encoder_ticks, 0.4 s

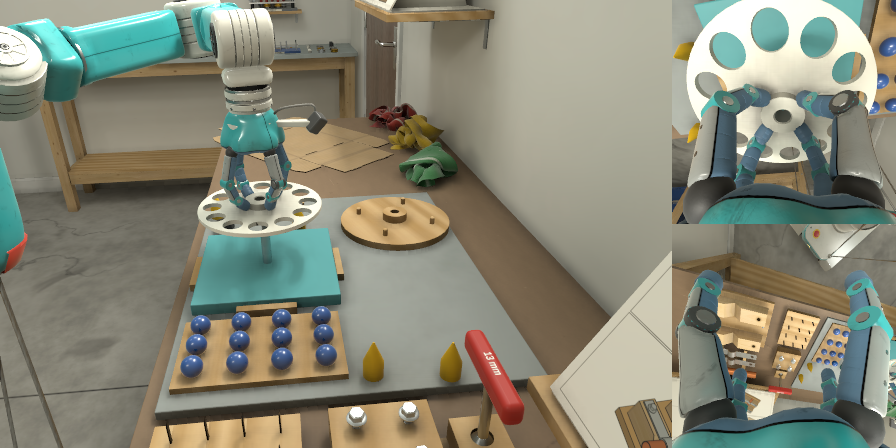R joints 116 50 -76 95 121 -97 -17, 404 -110 321, 0 0 -100, 0 100 0, 126, tips 0 -73 123, 72 0 123, 0 72 123, -72 0 123. L joints 50 90 -41 124 -83 91 24, 357 384 134, 1 1 -100, 92 -40 0, 36, tips 0 24 123, 26 0 123, 0 -25 122, -24 0 123. Torso joints 441. Base. Camera 732 -188 425, -37 82 -45, 92 40 -2
3369,2615,1178,3134,3423,944,1850,126,0,-73,123,72,0,123,0,72,123,-72,0,123,2615,3073,1587,3461,1103,3086,2323,36,0,24,123,26,0,123,0,-25,122,-24,0,123,441,0,0,2048

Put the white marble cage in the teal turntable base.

3369,2615,1179,3135,3423,944,1850,126,0,-73,123,72,0,123,0,72,123,-72,0,123,2578,3037,1556,3454,1038,3051,2338,21,0,13,118,10,0,117,0,-10,116,-9,0,117,441,0,0,2048
